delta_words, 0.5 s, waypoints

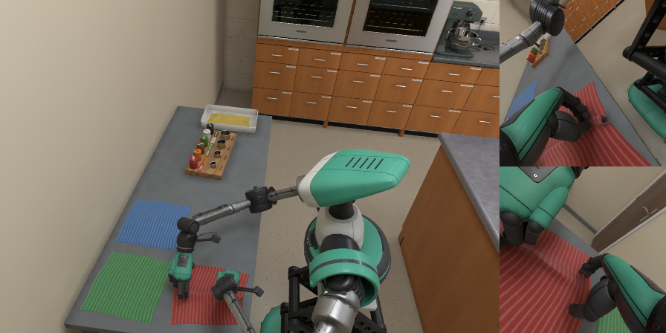R -146 1156 759, -1 100 -2, -11 -2 -99, 59, tips 15 9 124, 24 83 126, 7 83 126, -10 40 65, -22 39 57. L 16 1157 737, 0 100 2, -9 2 -100, 0, tips 16 -41 123, 23 -56 125, 7 -55 124, -10 -43 56, -22 -42 51. Base. Camera 1190, 4 62 78, 100 -7 0

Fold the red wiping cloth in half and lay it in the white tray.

R right 1 up 8 near 2 ccw 1 open 2t500499500i499502499m500502500r500500500l501500502 L up 12 tipnear 1t500493498i499505498m499504498r500500500l500500500 B500500500
